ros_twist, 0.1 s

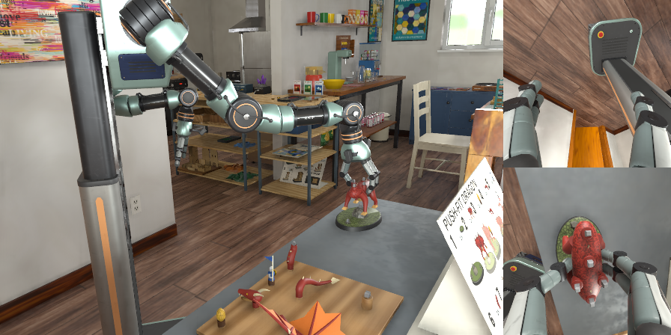R 653 -203 899, 21 -5 -98, 56 -81 16, 37, tips 0 -28 145, 12 26 147, -12 27 147. L 135 252 918, -23 -1 -97, -15 -99 5, 126, tips 0 75 145, 12 -74 147, -12 -74 147. Base. Camera 82 -1261 1323, 21 93 -29, 97 -22 -3

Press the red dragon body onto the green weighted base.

right_twist: {linear: {x: 0.002, y: 0.002, z: -0.010}, angular: {x: 0.00, y: 0.00, z: 0.00}}
right_gripper: {position: 0.022}
right_thumb: {thumb_x: 0.000, thumb_y: 0.000, thumb_z: 0.000}
right_index: {index_x: 0.000, index_y: 0.000, index_z: 0.000}
right_middle: {middle_x: 0.000, middle_y: 0.000, middle_z: 0.000}
left_twist: {linear: {x: 0.000, y: 0.000, z: 0.000}, angular: {x: 0.00, y: 0.00, z: 0.00}}
left_gripper: {position: 0.126}
left_thumb: {thumb_x: 0.000, thumb_y: 0.000, thumb_z: 0.000}
left_index: {index_x: 0.000, index_y: 0.000, index_z: 0.000}
left_middle: {middle_x: 0.000, middle_y: 0.000, middle_z: 0.000}
cmd_vel: {linear: {x: 0.000, y: 0.000}, angular: {z: 0.00}}
